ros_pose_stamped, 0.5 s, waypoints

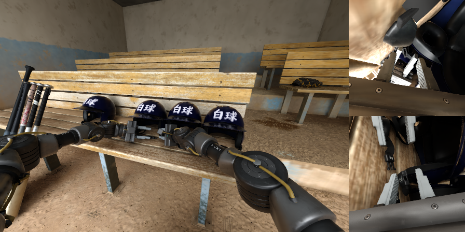R 732 298 38, 55 78 -31, 40 8 91, 34. L 702 368 42, 54 -80 -26, 60 15 79, 40. Head 18 20. Camera 139 29 380, 89 29 -34, 31 -95 0
right_pose: {position: {x: 0.7320, y: 0.2981, z: 0.0384}, orientation: {x: 0.349, y: 0.729, z: 0.581, w: 0.096}}
right_gripper: {position: 0.0340}
left_pose: {position: {x: 0.7019, y: 0.3680, z: 0.0422}, orientation: {x: 0.653, y: 0.450, z: -0.008, w: 0.610}}
left_gripper: {position: 0.0399}
head: {pan: 0.313, tilt: 0.348}

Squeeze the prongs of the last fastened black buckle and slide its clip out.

right_pose: {position: {x: 0.7100, y: 0.2909, z: 0.0464}, orientation: {x: 0.349, y: 0.729, z: 0.581, w: 0.096}}
left_pose: {position: {x: 0.6734, y: 0.3697, z: 0.0507}, orientation: {x: 0.653, y: 0.450, z: -0.008, w: 0.609}}
